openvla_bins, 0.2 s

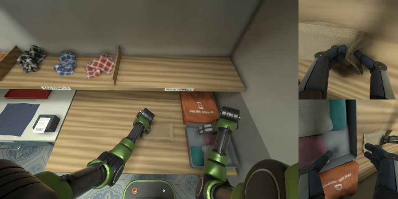R 349 208 848, -44 52 74, -90 -26 -35, 79, tips 0 -48 145, 12 47 146, -12 47 146. L -32 233 996, 24 56 79, -97 13 20, 19, tips 0 22 145, 12 -13 147, -12 -14 147. Base. Head 0 54. Camera 968, 0 -58 -81

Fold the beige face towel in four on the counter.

128 128 128 128 128 128 160 128 128 128 128 128 128 128 128 128 128 128 128 128 128 128 3 128 126 128 128 130 128 128 130 128 128 128 128 128 128
